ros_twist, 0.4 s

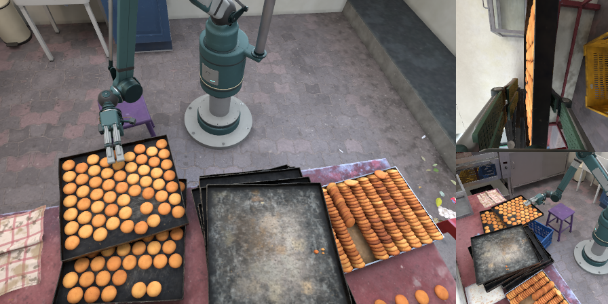R 929 121 41, 61 78 -13, -8 -11 -99, 70. Camera 1141 712 991, -46 -23 -86, -56 83 7

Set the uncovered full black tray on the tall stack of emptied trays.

twist: {linear: {x: 0.046, y: 0.060, z: -0.004}, angular: {x: 0.21, y: -0.17, z: -0.01}}
gripper: {position: 0.030}
